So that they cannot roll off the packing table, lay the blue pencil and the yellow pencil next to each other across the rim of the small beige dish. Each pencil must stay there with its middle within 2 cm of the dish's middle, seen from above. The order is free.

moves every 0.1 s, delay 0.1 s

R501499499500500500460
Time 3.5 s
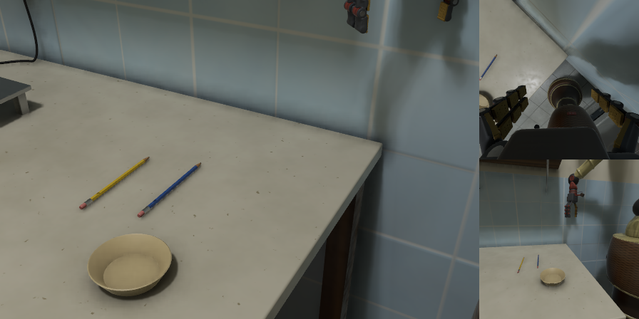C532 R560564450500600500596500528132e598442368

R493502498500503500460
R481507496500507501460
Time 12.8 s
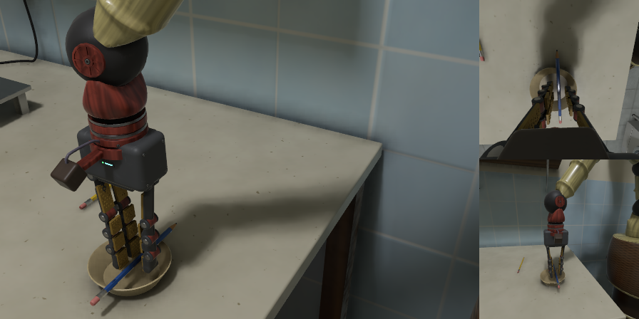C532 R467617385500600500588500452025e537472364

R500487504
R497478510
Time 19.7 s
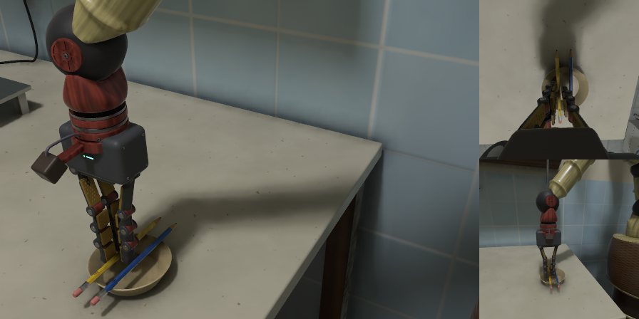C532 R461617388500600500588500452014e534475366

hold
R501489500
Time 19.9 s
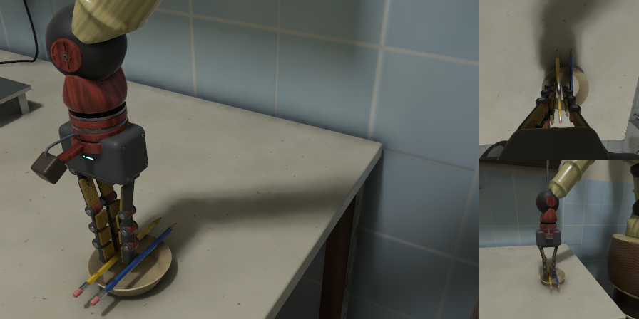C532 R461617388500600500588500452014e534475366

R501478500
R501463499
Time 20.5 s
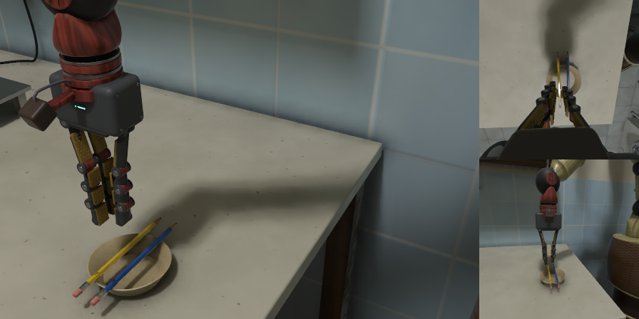C532 R461596388500600500588500452014e544464363

R501470500
R501484500
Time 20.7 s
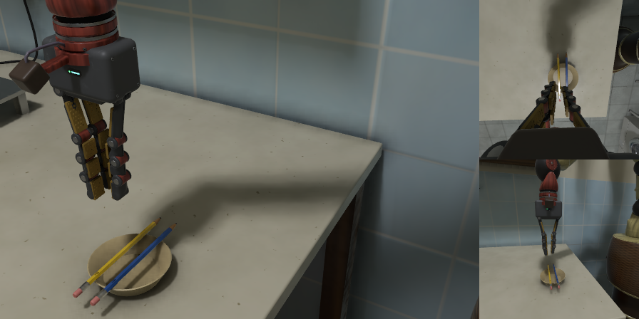C532 R461588388500600500588500452014e546461362

hold
R501498499
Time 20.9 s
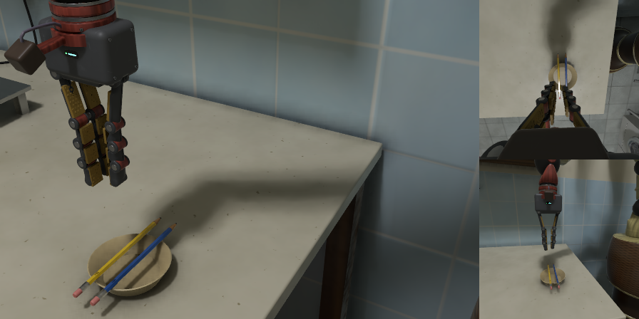C532 R461586388500600500588500452014e547461362

hold
hold
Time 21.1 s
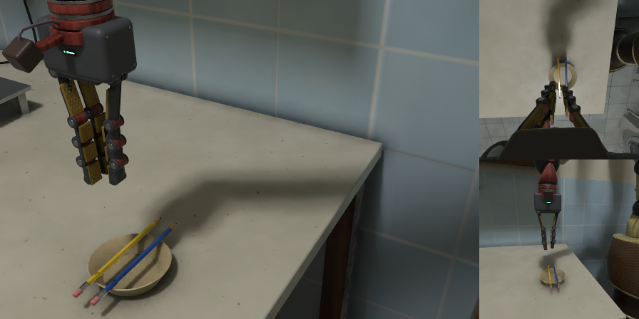C532 R460586388500600500588500452014e546461362

hold
hold
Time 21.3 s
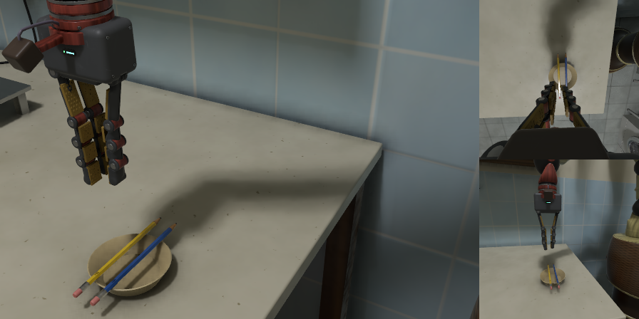C532 R460586388500600500588500452014e546461362

hold
hold
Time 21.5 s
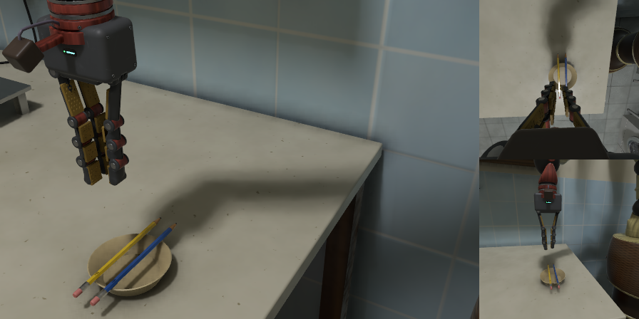C532 R461586388500600500588500452014e546461362

hold
hold
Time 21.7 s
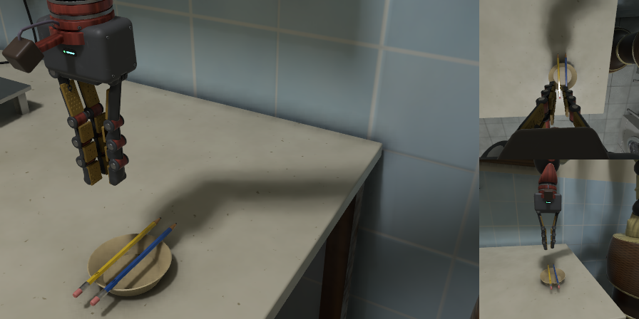C532 R460586388500600500588500452014e546461362

hold
hold
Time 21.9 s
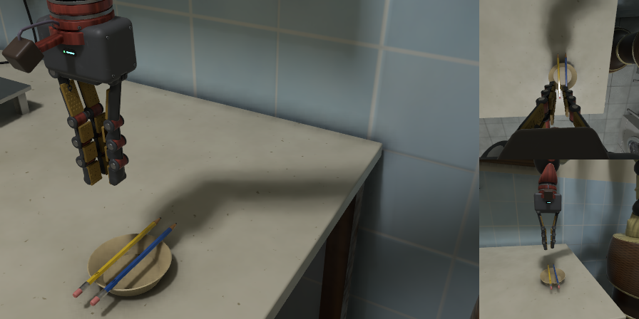C532 R460586388500600500588500452014e546461362

done
